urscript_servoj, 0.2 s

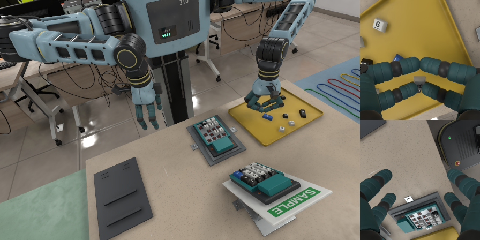R joints 117 63 -117 130 -83 80 88, 369 -215 134, 0 0 -100, -90 43 0, 70, tips 19 -43 131, 19 43 131, -19 43 131, -19 -43 131. L joints 96 48 -112 112 -99 65 -51, 463 160 48, 15 -7 -99, -46 -89 0, 0, tips 19 7 108, 19 -7 108, -19 -10 109, -19 10 109. Torso joints 700. Base. Camera 817 -248 543, -67 18 -72, 39 91 -13
servoj([2.0418, 1.1072, -2.0463, 2.2686, -1.4426, 1.4044, 1.5445]) # right
rq_move(96) # right
set_thumb([0.019, -0.043, 0.131]) # right
set_index([0.019, 0.043, 0.131]) # right
set_middle([-0.019, 0.043, 0.131]) # right
set_ring([-0.019, -0.043, 0.131]) # right
servoj([1.6803, 0.8379, -1.9575, 1.9536, -1.7336, 1.1274, -0.8974]) # left
rq_move(255) # left
set_thumb([0.019, 0.007, 0.108]) # left
set_index([0.019, -0.007, 0.108]) # left
set_middle([-0.019, -0.010, 0.109]) # left
set_ring([-0.019, 0.010, 0.109]) # left
set_torso([0.700])
set_base([0.000, 0.000, 0.0000])

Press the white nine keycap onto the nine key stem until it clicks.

servoj([2.0457, 1.1087, -2.0434, 2.2688, -1.4373, 1.4080, 1.5430]) # right
set_thumb([0.019, -0.044, 0.131]) # right
servoj([1.6776, 0.7015, -1.9452, 1.9132, -1.7643, 1.1825, -0.4372]) # left
set_thumb([0.019, 0.006, 0.107]) # left
set_index([0.019, -0.006, 0.108]) # left
set_middle([-0.019, -0.007, 0.107]) # left
set_ring([-0.019, 0.007, 0.107]) # left
set_torso([0.698])
set_base([0.000, 0.000, 0.0002])
